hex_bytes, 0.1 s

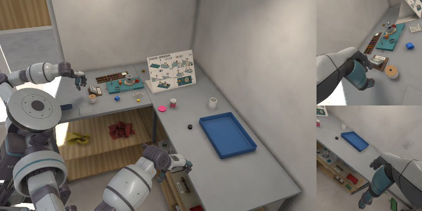R 116 1073 731, 0 100 0, 88 0 48, 119, tips 21 -14 152, 30 130 154, 6 130 155. L -547 1246 1623, 0 100 0, -29 0 -96, 34, tips 22 -31 153, 34 -85 154, 9 -85 154. Base. Camera 1387, 3 66 75, 100 -4 0

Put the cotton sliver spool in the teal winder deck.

8008008008008008000008008008008008008008008008008947EB8378018028479C980082A8008007D68007FB7D68007FC7FF800
